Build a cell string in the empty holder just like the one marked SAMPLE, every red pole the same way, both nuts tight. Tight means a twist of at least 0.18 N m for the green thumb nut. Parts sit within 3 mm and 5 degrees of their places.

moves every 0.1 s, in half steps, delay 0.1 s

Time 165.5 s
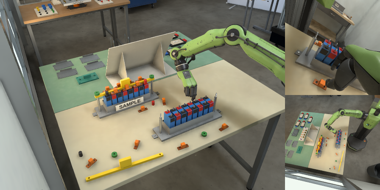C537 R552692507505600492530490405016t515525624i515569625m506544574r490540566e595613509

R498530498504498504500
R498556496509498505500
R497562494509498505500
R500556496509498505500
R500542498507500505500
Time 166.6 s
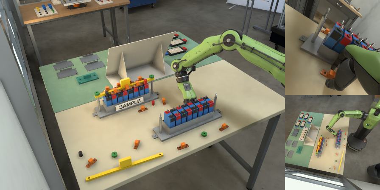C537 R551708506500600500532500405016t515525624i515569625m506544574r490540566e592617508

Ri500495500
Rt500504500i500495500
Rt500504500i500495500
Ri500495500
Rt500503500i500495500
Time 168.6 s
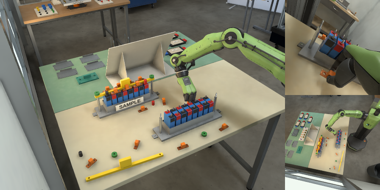C537 R551701507502600496532496405003t515533624i516558626m506545565r490542557e594615508

R500498498
R500494498e500492500
R500484500e500484500
R502472500e500474500
R502462500e500464500
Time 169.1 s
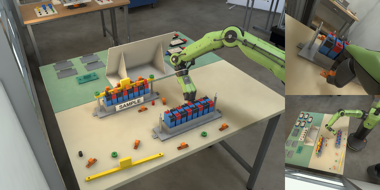C537 R551698507502600496532496405003t515533624i516558626m506546562r490543556e593614508

R502454498e502456500
R500446498e502452500
R500440500e502452500
R502444500e502452500
R502452500e502456502
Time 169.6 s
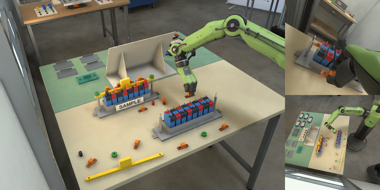C537 R551684507503600496532495405003t515533624i516558626m506546562r490543556e594602508

R502456500e500456500
R502454500e500456500
R502452498e500454500
R502454498e500454500
R502454500e500454500
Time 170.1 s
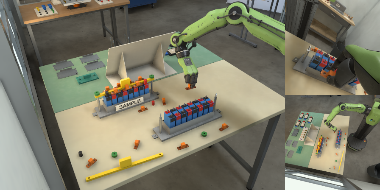C537 R551672507503600496532495405003t515533624i516558626m506546562r490543556e594589508

R502452500e500454500
R502452500e502454500
R502452498e502454500
R502454498e500456500
R502454500e500456500
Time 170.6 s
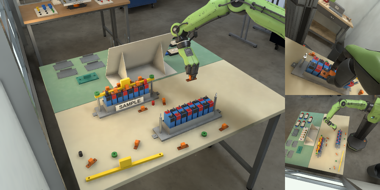C537 R551660507503600496532495405003t515533624i516558626m506546562r490543556e594577508

R502458500e500456500
R502466500e500460500
R502478500e500474500
R500490500
hold
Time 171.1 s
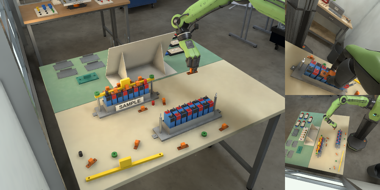C537 R551651507502600496532496405003t515533624i516558626m506546562r490543556e593566508

hold
hold
hold
R502502498500510502500
R500506498500520504500t503516494r500501500
R500510498499528506500
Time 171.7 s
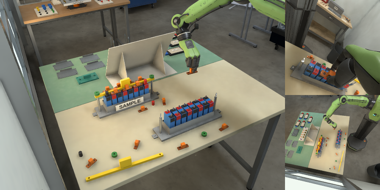C537 R551651507502600497530496405003t515533624i516558626m506546562r490543556e594565509

R500512498499534508500
R498514496497536508500
R493516495497536508500
R491516493497536508500
R489516493497538508500
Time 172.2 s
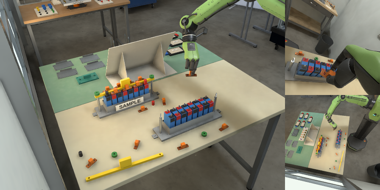C537 R550655506494600495500495400003t516534624i516558626m506546562r490543556e604565516

R489518495497538506500
R488518495495536507500
R488516495495536509500
R486516495495536509500
R488516495495536509500
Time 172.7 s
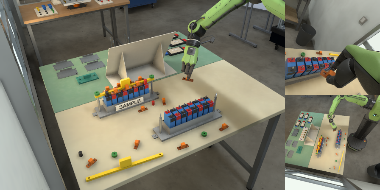C537 R547660504486599495466490406003t516534624i516558626m506546562r490543556e613569523

R488518495495536509500
R488516497497536508500
R488516497497536508500
R490516497495536509500
R492514497495536509500
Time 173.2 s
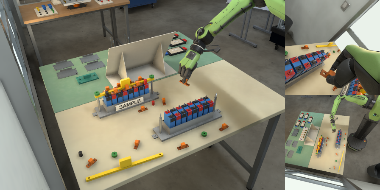C537 R543665504477597497438483423003t516534624i516558626m506546562r490543556e622575528

R492512497495536509500
R494510497495536509500
R494508497495536509500
R496504496495536509500
R500504496495536509500
